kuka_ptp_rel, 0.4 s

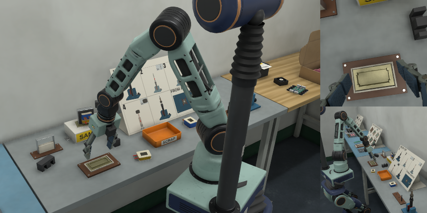R joints -46 21 -34 130 11 16 18, 467 74 869, 32 -7 -95, -23 -97 0, 90. Torso joints 304. Camera -347 885 1675, 49 -73 -48, -82 -57 3

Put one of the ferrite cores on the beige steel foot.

PTP_REL {A1 26.16, A2 -3.34, A3 15.31, A4 -1.31, A5 17.12, A6 2.62, A7 -52.19}
GRIP(87.1)
